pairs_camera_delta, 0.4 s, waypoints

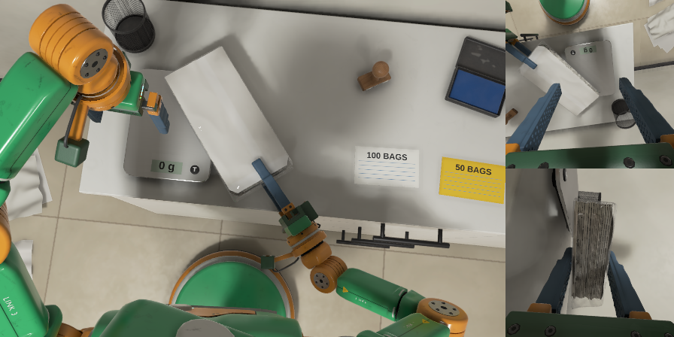R 11 0 901, -55 -82 14, 1 -18 -98, 41. L -164 -65 649, -3 19 98, -99 -17 0, 80. Camera 953, 0 -16 -99

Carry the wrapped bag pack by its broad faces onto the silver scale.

R: position x=-18 y=-30 z=+3 rotation rx=+0.5 ry=-2.1 rz=-10.3 grip=-9 | L: position x=+0 y=+1 z=+0 rotation rx=-0.1 ry=+0.0 rz=+0.0
